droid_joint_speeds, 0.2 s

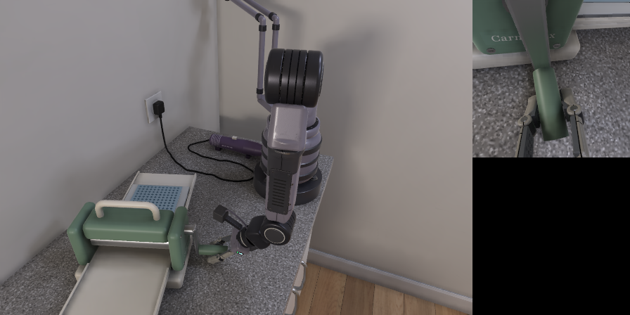R joints -56 67 116 98 -44 158, 297 195 29, 49 -50 -71, -41 -85 32, 22. Camera 446 690 617, -32 -78 -54, -93 37 0

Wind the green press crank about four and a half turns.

[-0.04, 0.04, -0.28, 0.28, -0.05, -0.34, 0.80]
